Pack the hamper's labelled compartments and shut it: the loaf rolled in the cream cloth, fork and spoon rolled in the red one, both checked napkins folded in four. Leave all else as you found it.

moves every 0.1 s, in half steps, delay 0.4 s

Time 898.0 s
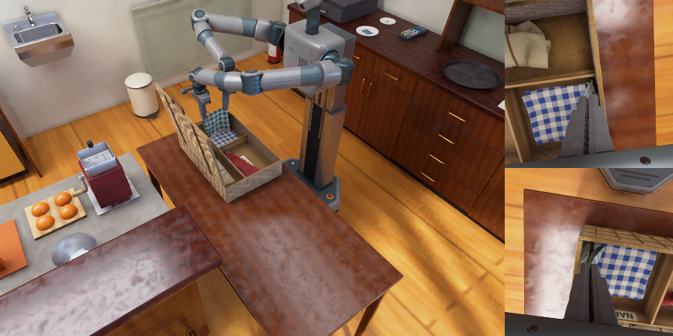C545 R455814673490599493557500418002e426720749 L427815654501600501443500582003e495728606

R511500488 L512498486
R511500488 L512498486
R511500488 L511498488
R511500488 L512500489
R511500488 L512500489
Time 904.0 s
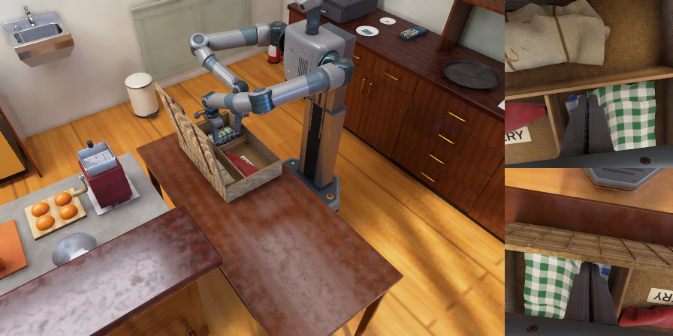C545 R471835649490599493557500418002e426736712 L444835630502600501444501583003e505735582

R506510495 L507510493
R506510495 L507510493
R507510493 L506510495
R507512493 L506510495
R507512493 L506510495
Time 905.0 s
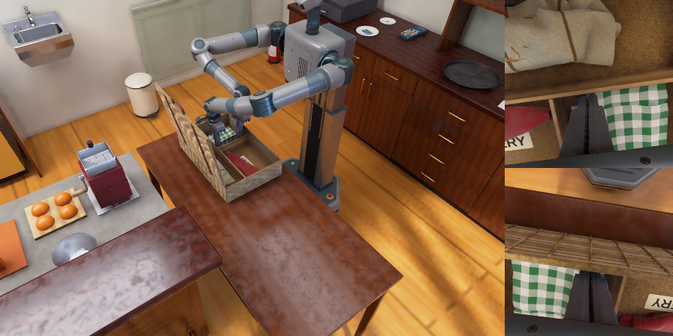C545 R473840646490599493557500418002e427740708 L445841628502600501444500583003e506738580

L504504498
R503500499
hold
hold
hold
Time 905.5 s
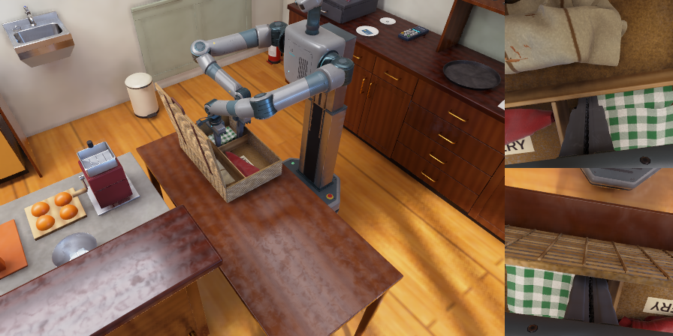C545 R474843645490599493557500418002e427743706 L446843627502600501444500583003e506740579

R503500499500500500520 L503498499500500500520
R504502498 L504500498
R505504496 L505502496
L505502496
hold
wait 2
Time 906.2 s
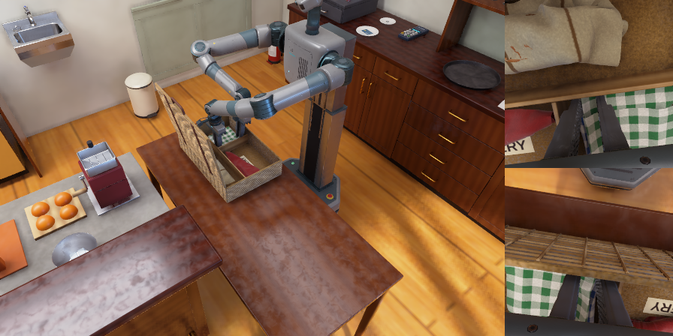C545 R474843645491599493557500418022e427743706 L446844626502600501444501583023e506740579

hold
R503488499e501488496 L503488499
R503478499e499480497 L503478499
R503464499e497470501 L503462499
R504454501 L503454499
R503448499 L502448501
R503446499 L502446501
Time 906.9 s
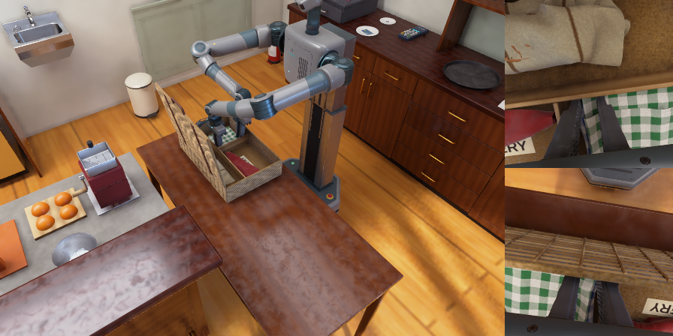C545 R474843645491599493557500418022e427743706 L447844626502600501444501583023e507740579

R502446501 L502444501
R502446501 L504446501
R503446502 L503446502
R503446502 L503446502
R502446504e501456506 L502444504
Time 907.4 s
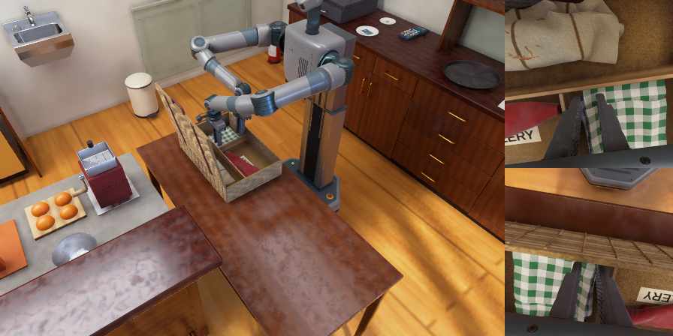C545 R475834645490599493557500418022e427736706 L446835626502600501444500583023e507734577

R502446504 L502444504
R502446504 L502446504
R502448504 L501446506
R501456503501500503500 L501456506
R502466504 L501466503
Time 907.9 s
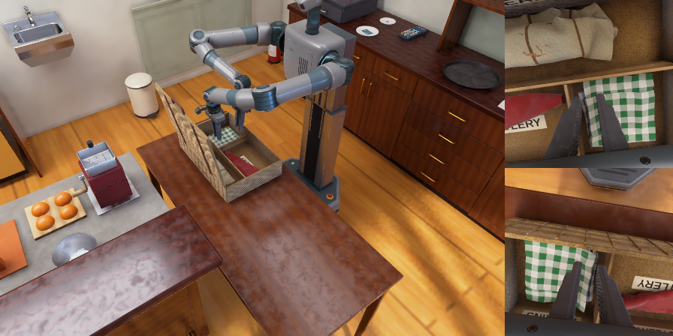C545 R474823645490599493557500418022e426728708 L446824626502600501444500583023e508727576

R502480504 L502480501
R502490501500500500500
R503496499
hold
hold
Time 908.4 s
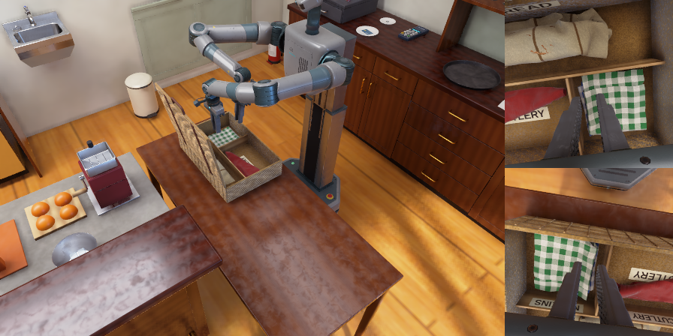C545 R474813646490599493557500418022e427720709 L446814627502600501444501583023e509721576

B497503500
B487510500
B474519500
B465526500
B464527501
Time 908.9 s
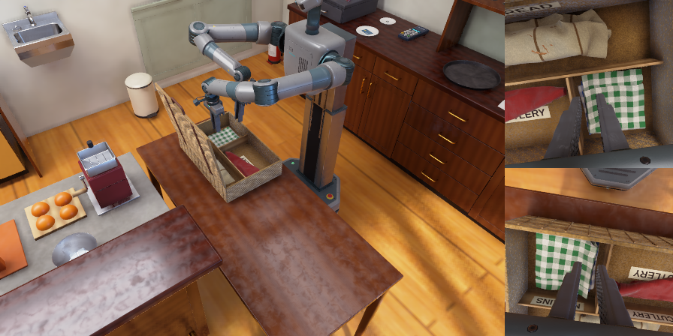C545 R474812646490599493557500418022e427719710 L446813627502600501444501583023e509720576

B470523501
B482514500
hold
hold
hold
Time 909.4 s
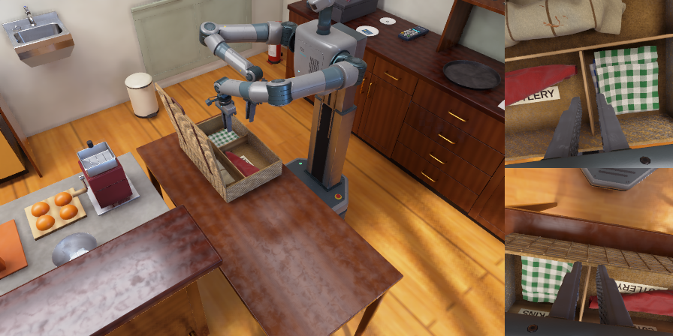C545 R492811645490599493557500418022e444719708 L464812627502600501444500583023e526720575

hold
hold
hold
hold
hold
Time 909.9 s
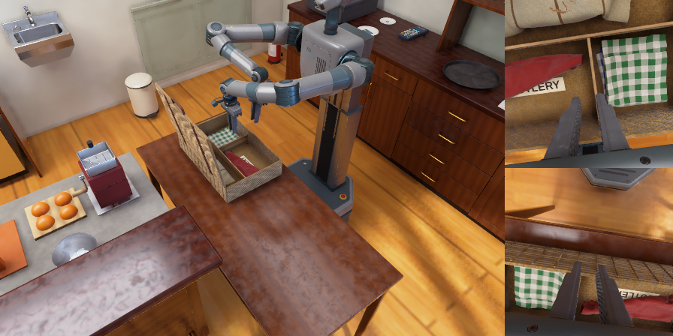C545 R495813645490599493557500418022e449720709 L467814626503600501444501583023e531721575

hold
hold
L504496501
hold
R502498501500500500503
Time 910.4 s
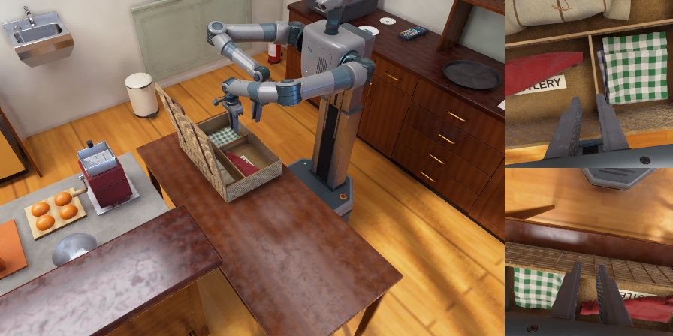C545 R497812645490599493557500418022e449719708 L469813626502600501444500583023e532720575

R493496510500498500500 L502480497497506501500
R481490524500496500505 L499458494496514502504
R468484543500494500500 L495428489492524502500
R456478557501492498506 L494404484490532500504
R449476567501490498500 L493392483489538502500
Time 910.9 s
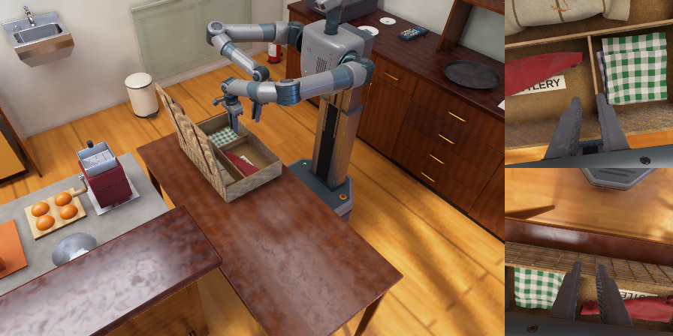C545 R497812645490599493557500418025e449719709 L469812626502600501444501583023e531720575

R446474567501490498505 L489388480489540502503
R447476566503490499500e500482609 L488390475487542501500
R448476564503490499505 L487392474487542501500
R451474561502488501500 L486398471486542503500
R452474559500488500504 L484400470487540505504
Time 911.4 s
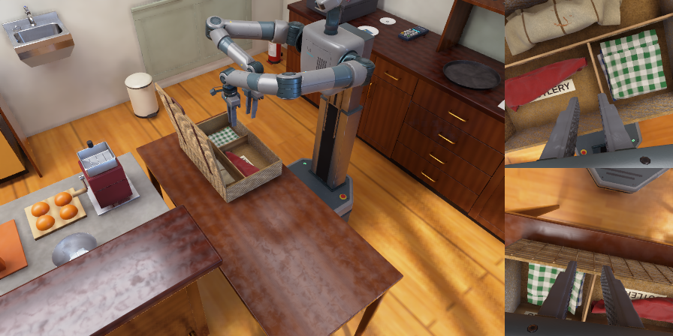C545 R489809654491599493561500421036e447718724 L467798624501600495459505591028e533711576

R453476557499486502500 L483402469485538507500
R454476556498484503504 L481402468484538509500
R455476554498482503500 L479402466485538511500
R458476551497482505504e525498590 L479400464485538511504
R459478549497482505500 L477402460484538513500
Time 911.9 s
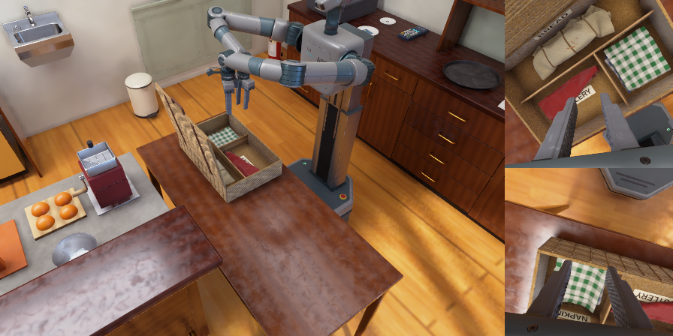C545 R478804668492599492567500426050e449715747 L464776618496599486489513598035e535699578

R460478548497482505504 L475404459484538513500
R460478548496482502500 L471406458484538513500
R460476548496484502504 L469412457485538511504
R457476548495484504500 L467418456485538511500
R459476549497482505503 L465428456485538511500
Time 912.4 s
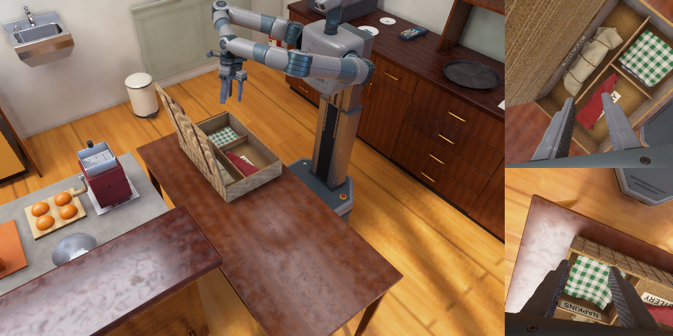C545 R467799679491599489576499435058e454715767 L458755611484596478515524596039e540688578

R459474549497482505500 L461438454484538513500e516486491
R457472548497482505504 L457446453484536513500
R454470549492478504500 L451458451485534514500
R453470550487472505503 L444468451488530514503
R452466552484468506500 L433474446491528513500
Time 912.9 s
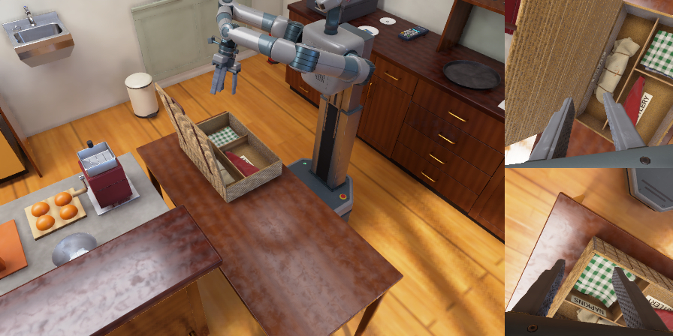C545 R458795690491598484584499446069e462718785 L451737602469591475539537585043e546682576

R452464552481466506503 L424478441493526514500
R450462551480466508500 L418480436493524514500
R451462549480466508500 L415484434493524514500
R459466542483470507500 L425488443494520513500
R470474533487478505500 L443492456495514511500
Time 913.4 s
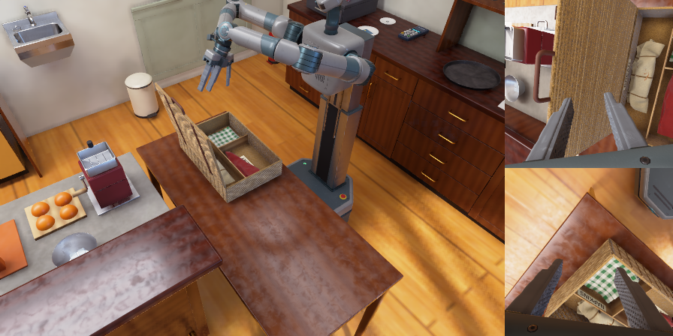C545 R448789701491597476592499462076e472723800 L439728592454585475554549569046e547682573

R485484519493486503500 L468496473497508508500
hold
R502494501
hold
hold
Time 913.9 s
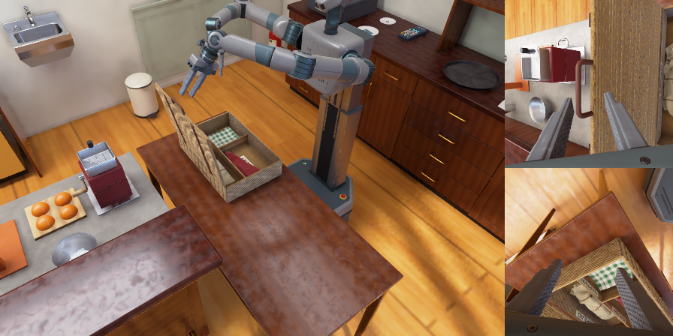C545 R438782711494592461599499484079e482729811 L422725579444580480560556557046e542689574

hold
L496502499500500500495
L488508499
L480516498500500500494
L476522496
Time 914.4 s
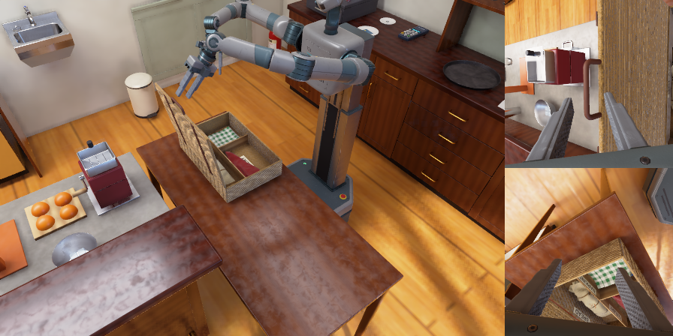C545 R437781712495591460599500487079e483729812 L420725578442579481560558556046e541690574

L473528493500500500494
L473530493
L477532491500500500494
L478530492
L484526491499500502494
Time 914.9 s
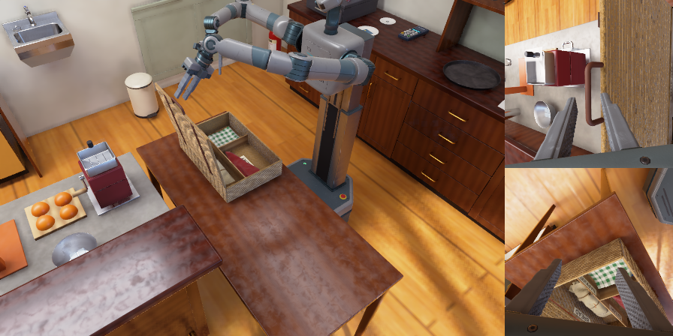C545 R437781712495591460599500487079e483729812 L416728578442579481560557556035e538692577

L490520493
L496510495499500502497
hold
L501500496
hold
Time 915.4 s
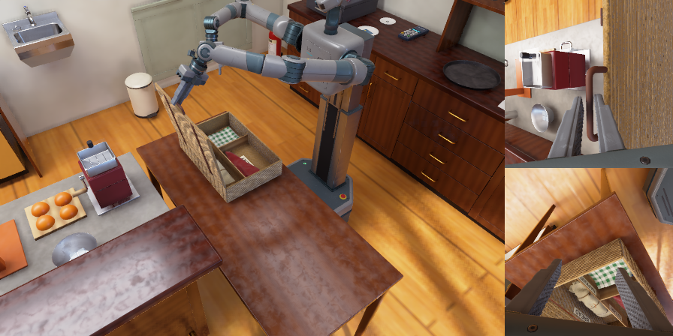C545 R437781712495591460599500487079e483729812 L411735576442580481560557556017e533698582

hold
hold
L511496502
L520494509
L535492519
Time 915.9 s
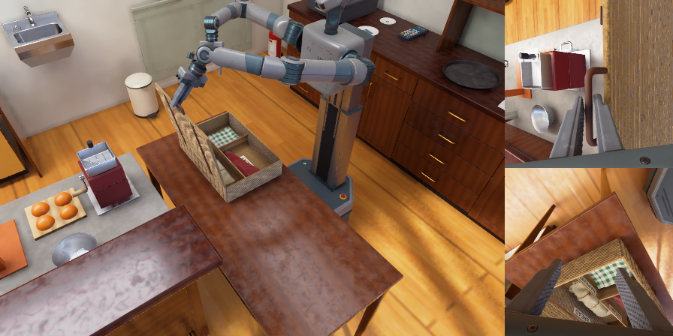C545 R437781712495591460599500487079e483729812 L410737576442579481560557556015e533699582

L547490527
L553492532
L552492534
L552496534500500500500
L551498532
L551500532499500502500
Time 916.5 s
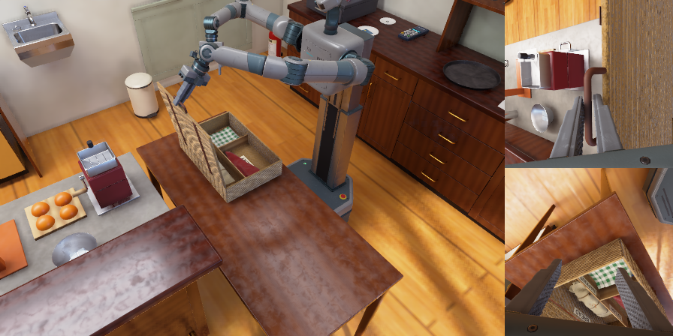C545 R436781712495591460599500487079e483729812 L413736578442579480560558556015e536696577

L552500531
L553502532e524480483
L552502531
L551504532
L551506532
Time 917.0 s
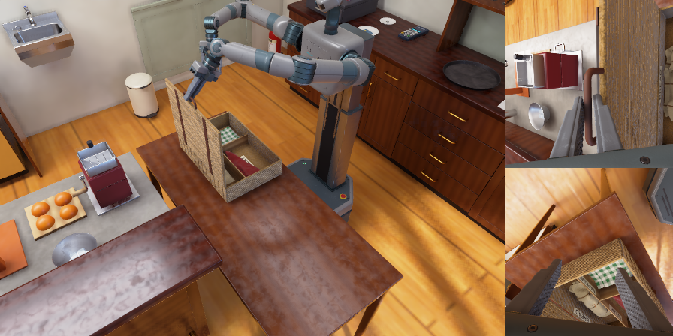C545 R437781712495591460599500487079e483729812 L424735586441578480559559555015e544692570

L551508532500500500500
L551510532
L550512530
L547512530500500500500
L541510526
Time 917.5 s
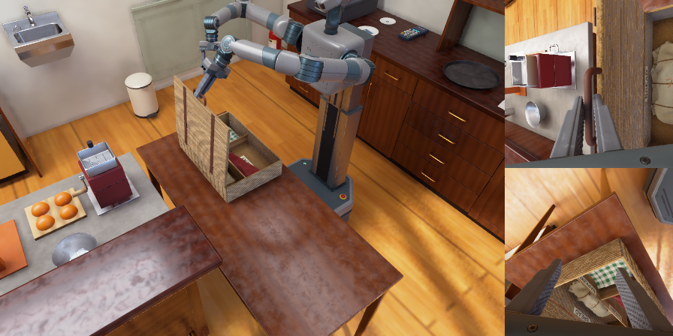C545 R437781712495591460599500487079e483729812 L434736592441578479559559555015e549688566

L531506519
L520504509
hold
hold
L504498501
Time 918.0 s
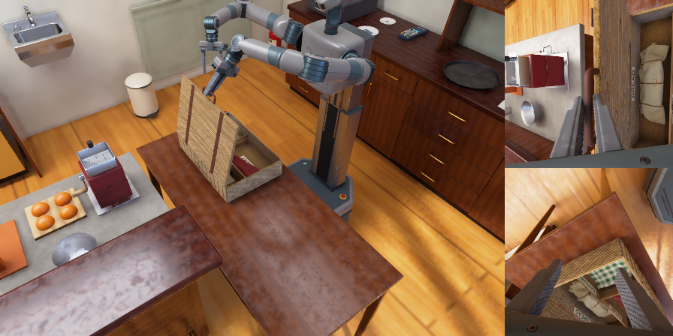C545 R437781712495591460599500487079e483729812 L443739599440578479558560555014e553686564

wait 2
L514502507
L526506515499500502500
L542514524
L552520531
L557526534e508496496
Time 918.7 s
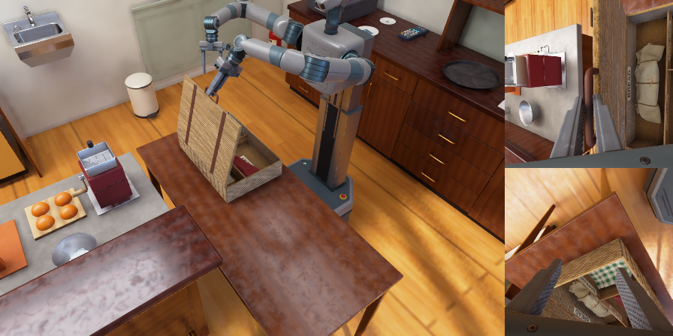C545 R437781712495591460599500487079e483729812 L445740600441578479558559555014e554685563

L557530537e506494499
L555532536499500502500
L555534536
L555534533
L555536533
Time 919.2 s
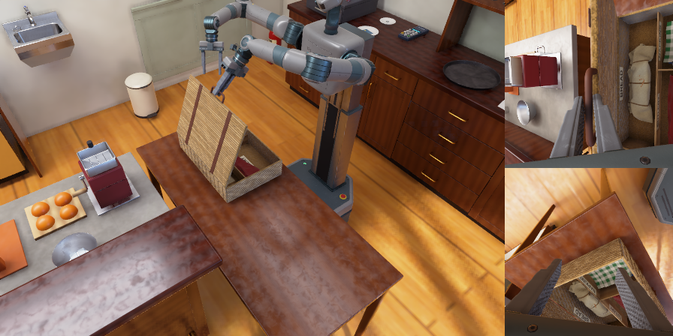C545 R437781712495591460599500487079e483729812 L453743606440577478558560555014e556685562

L552540534500498500500
L552542534
L551544532
L549546531499500502500e483514507
L547548530e482514509
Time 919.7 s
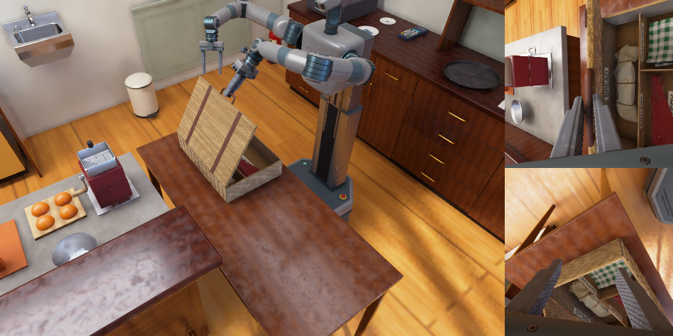C545 R437781712495591460599500487079e483729812 L464751613439576478557561554015e556684561

L546550529e478516511
L544550528e475520512
L543552525e472524512
L542556524500500500500e470532511
L539556524499500502500e467534516
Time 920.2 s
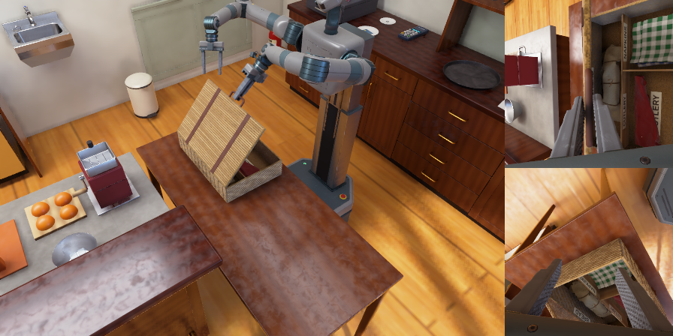C545 R437781712495591460599500487079e483729812 L474761620439576477556562554015e553687563

L537556523e466536518
L537558523e465538519
L536560522e464542521
L532560520e465546519
L526550515499500502500e470540516
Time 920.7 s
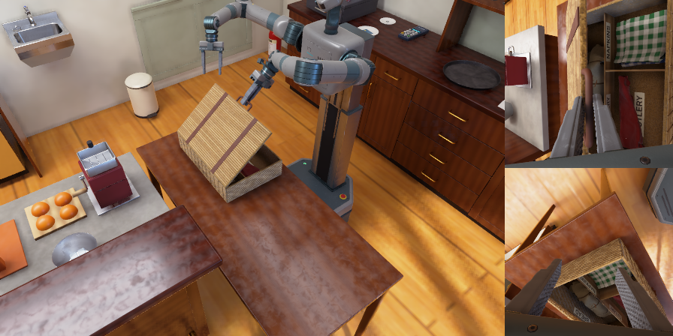C545 R437781712495591460599500487079e483729812 L483772626438575477556563554015e548692566

L519538511e478532511
L514522505
hold
hold
hold
